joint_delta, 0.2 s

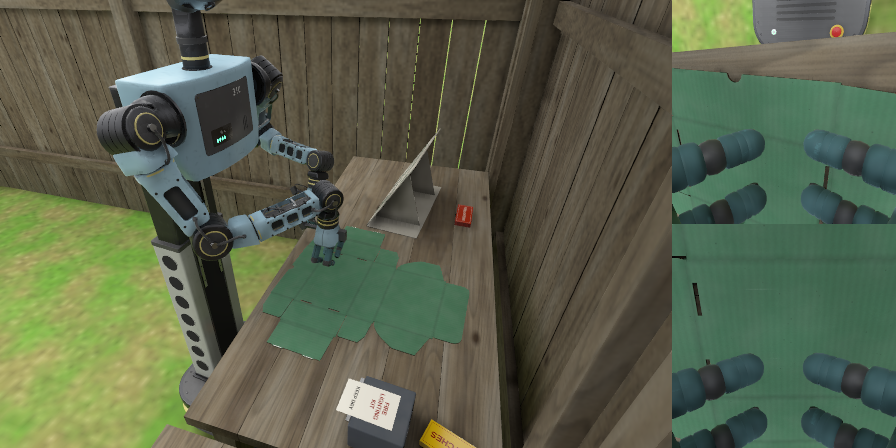R joints 16 -5 -50 86 9 -100 -40, 358 45 96, 0 0 -100, -1 100 0, 20, tips 19 -18 109, 19 18 109, -19 18 109, -19 -18 109. L joints -37 26 -4 130 39 -83 -72, 236 181 97, 0 -38 -93, -1 93 -38, 20, tips 19 18 109, 19 -18 109, -19 -18 109, -19 18 109. Torso joints 836. Base. Camera 715 -742 808, -32 76 -56, 92 39 -1

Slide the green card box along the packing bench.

R501499499475499523497504t500494502i500506501m500506501r500495501 L500500500500500500500499t500500500i500500500m500500500r500500500
